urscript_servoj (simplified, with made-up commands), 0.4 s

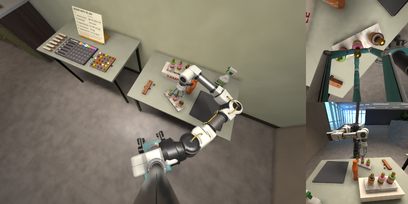R joints 77 75 -65 106 -93 98 70, 467 -368 152, 0 0 -100, -76 64 0, 15, tips 0 -11 198, 12 7 198, -15 7 199. Torso joints 264. Base. Camera 129 -27 1038, 35 -10 -93, -29 -96 0
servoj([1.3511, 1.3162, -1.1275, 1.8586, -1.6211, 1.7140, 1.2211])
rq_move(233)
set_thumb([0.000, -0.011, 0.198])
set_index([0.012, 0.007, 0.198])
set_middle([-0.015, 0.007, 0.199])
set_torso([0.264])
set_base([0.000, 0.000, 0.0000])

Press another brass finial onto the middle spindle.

servoj([1.3426, 1.3177, -1.1304, 1.8598, -1.6258, 1.7030, 1.2207])
rq_move(255)
set_thumb([0.000, 0.003, 0.193])
set_index([-0.006, -0.002, 0.190])
set_middle([0.006, -0.004, 0.190])
set_base([0.000, 0.000, -0.0003])
